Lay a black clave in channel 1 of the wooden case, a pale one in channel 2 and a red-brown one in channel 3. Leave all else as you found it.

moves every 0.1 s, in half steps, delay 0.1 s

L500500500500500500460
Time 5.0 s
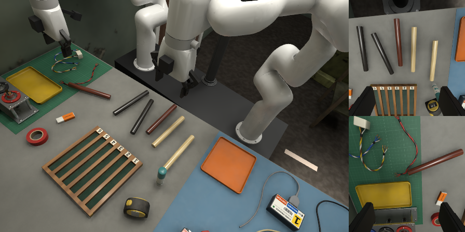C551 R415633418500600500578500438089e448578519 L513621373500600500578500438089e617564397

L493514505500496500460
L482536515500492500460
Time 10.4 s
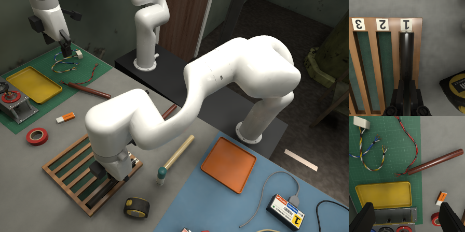C551 R415633418500600500578500438089e448578519 L477664317501600500579500439009e569587369

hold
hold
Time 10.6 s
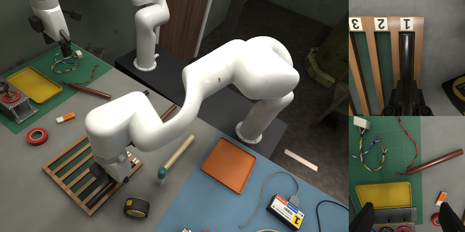C551 R415633418500600500578500438089e448578519 L477665317501600500579500439012e569587369

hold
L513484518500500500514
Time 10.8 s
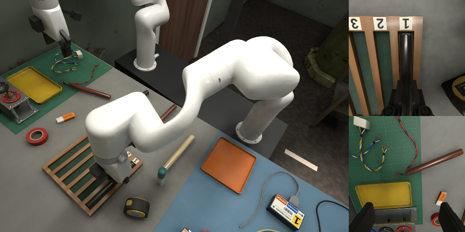C551 R415633418500600500578500438089e448578519 L477665317501600500579500439012e569587369

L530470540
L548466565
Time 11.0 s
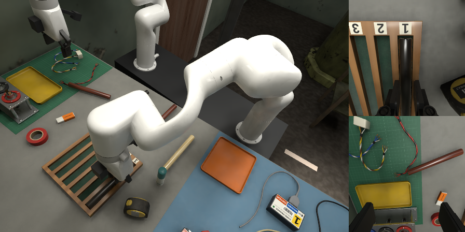C551 R415633418500600500578500438089e448578519 L480662320500600500579500439026e572583372

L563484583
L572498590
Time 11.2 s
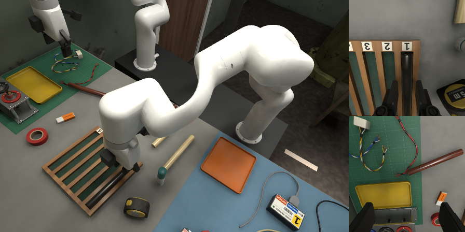C551 R414633418500600500578500438089e448578519 L486660329501600500579500439026e579577376

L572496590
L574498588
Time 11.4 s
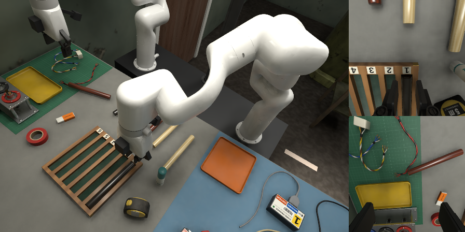C551 R415633418500600500578500438089e448578519 L493659338500600500579500439026e587571382

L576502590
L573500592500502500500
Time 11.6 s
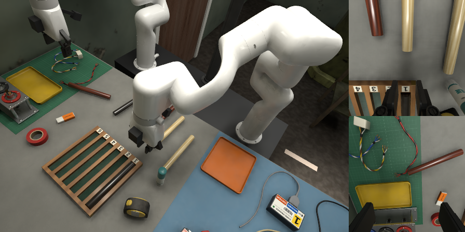C551 R415633418500600500578500438089e448578519 L501660347500600500579500439026e595567387

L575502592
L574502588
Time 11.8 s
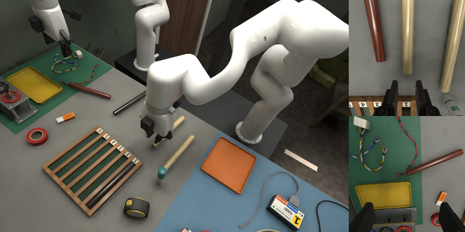C551 R415633418500600500578500438089e448578519 L509660357500600500579500438026e604565392

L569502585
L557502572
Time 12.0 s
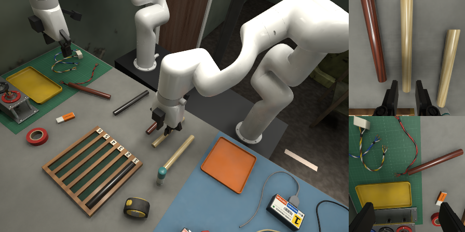C551 R415633418500600500578500438089e448578519 L516660366500600500579500438026e612564396

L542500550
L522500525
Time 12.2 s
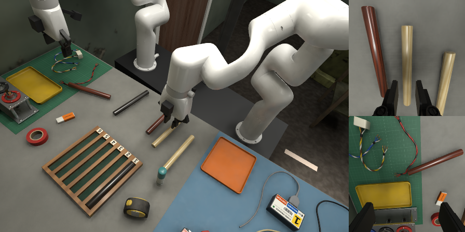C551 R414633418500600500578500438089e448578519 L521660371500600500579500438026e618564399

L508500511
hold
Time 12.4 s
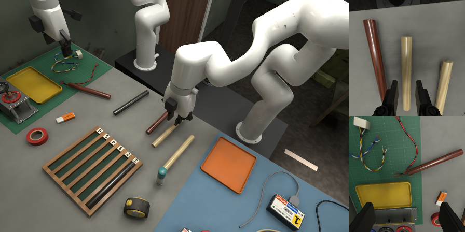C551 R414633418500600500578500438089e448578519 L521660373500600500579500438026e619564400

hold
hold
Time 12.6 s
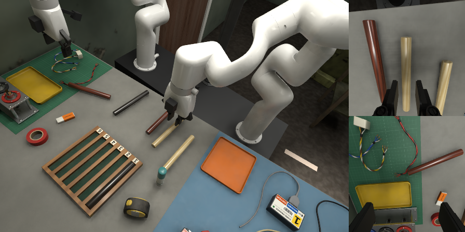C551 R415633418500600500578500438089e448578519 L522660373500600500579500438026e619564400

hold
L495518497500500500518
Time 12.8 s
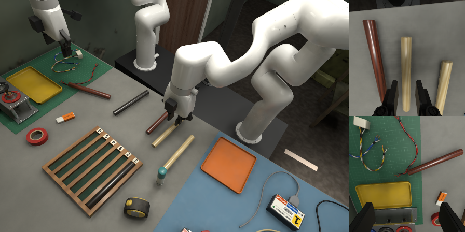C551 R415633418500600500578500438089e448578519 L522660373500600500579500438026e619564400

L493538493
L495554493
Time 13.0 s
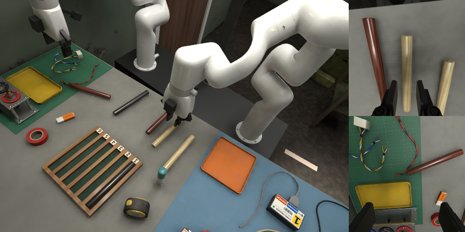C551 R414633418500600500578500438089e448578519 L521664372501600500579500438042e616564398

L495550495
L498540498
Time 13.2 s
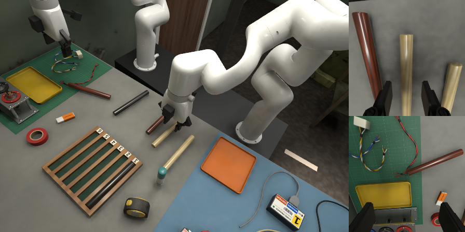C551 R415633418500600500578500438089e448578519 L520669371501600500579500438044e613564397

L500526500
L498510500
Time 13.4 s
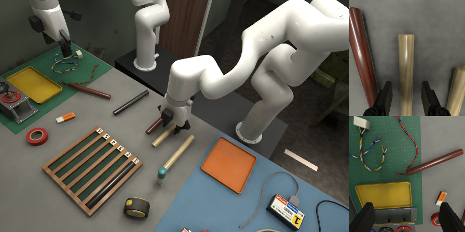C551 R415633418500600500578500438089e448578519 L520672371501600500579500438044e612564397

L500506500
hold
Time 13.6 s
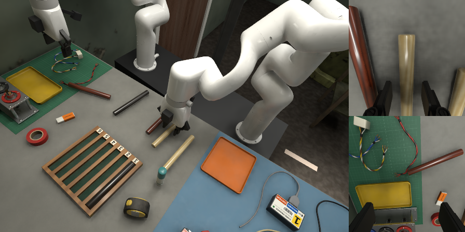C551 R415633418500600500578500438089e448578519 L520673371500600500579500438044e612564396

hold
L500498500500500502468
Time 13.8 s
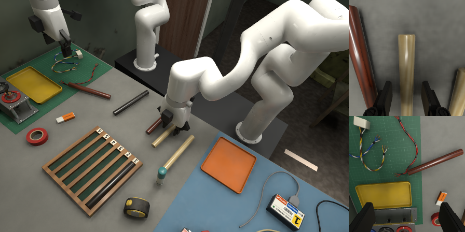C551 R415633418500600500578500438089e448578519 L520673371500600500579500438044e612564396

hold
L500500500500500500500
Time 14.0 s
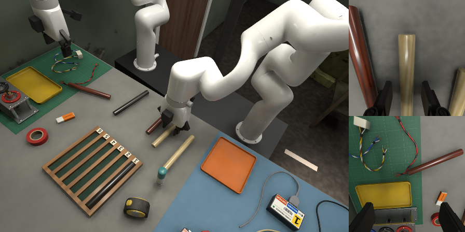C551 R415633418500600500578500438089e448578519 L520672371500600500579500438033e612564397

hold
L500500500
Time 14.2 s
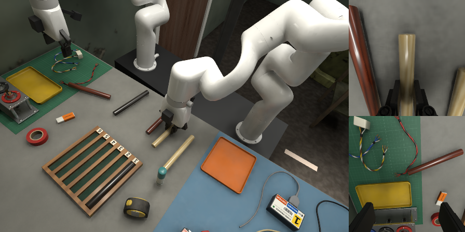C551 R415633418500600500578500438089e448578519 L520672371500600500579500438019e612564397

hold
L500484500
L500456498500500500492
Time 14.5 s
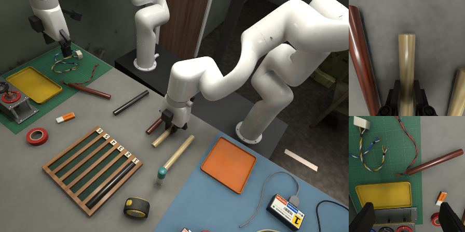C551 R414633418500600500578500438089e448578519 L521672371500600500579500438019e612564397

L481432485
L457432460
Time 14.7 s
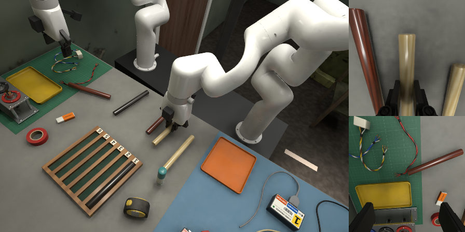C551 R415633418500600500578500438089e448578519 L519665370499600500579501438019e615564398

L434452437
L422474423
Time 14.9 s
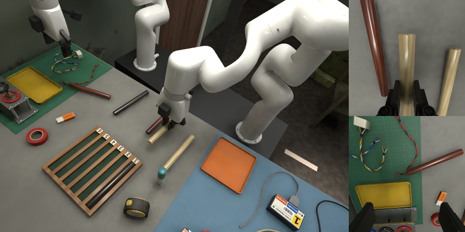C551 R415633418500600500578500438089e448578519 L513659364500600500579500438019e610564395

L417494420
L414500416
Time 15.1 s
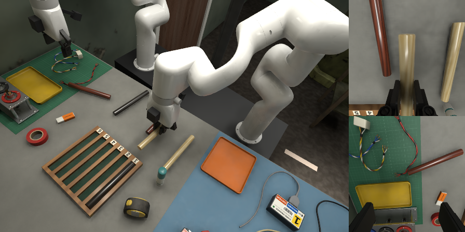C551 R415633418500600500578500438089e448578519 L504658356501600500579500438019e600566390

L415500418
L414500416
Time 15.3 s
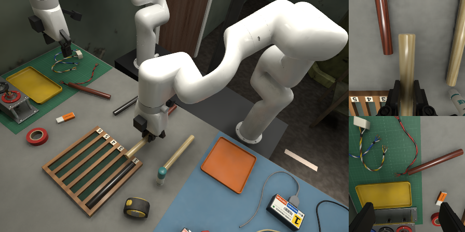C551 R415633418500600500578500438089e448578519 L496658347501600500579500438019e591569385

L414500416
L415502420
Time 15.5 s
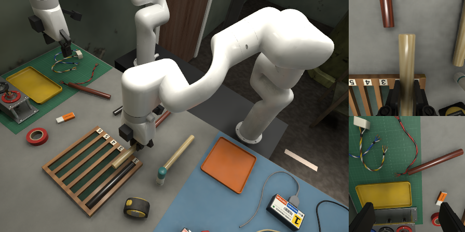C551 R414633418500600500578500438089e448578519 L487658339501600500579500438019e583574380

L417506420500498502500e416566456
L422514425
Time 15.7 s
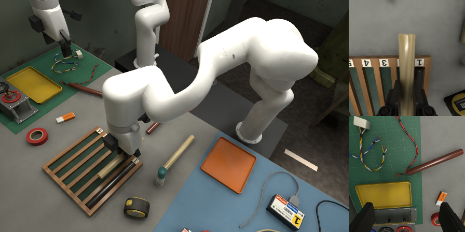C551 R415633418500600500578500438089e448578519 L481659332501600500579500438019e578577377

L439524445
L465530469
